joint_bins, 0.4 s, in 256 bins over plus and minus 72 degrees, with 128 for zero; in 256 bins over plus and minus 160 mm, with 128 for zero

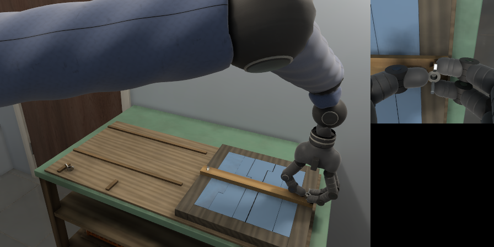R joints 110 47 -138 72 -61 23 -171, 860 -604 56, -1 1 -100, 28 -96 -1, 6, tips 0 -16 158, 15 13 160, -15 12 160. Torso joints 636. Base. Camera 133 -842 648, 63 62 -47, 71 -70 1

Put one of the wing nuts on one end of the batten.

120 132 146 125 117 120 178 0 128 128 128 128 128 128 128 128 128 128 128 128 128
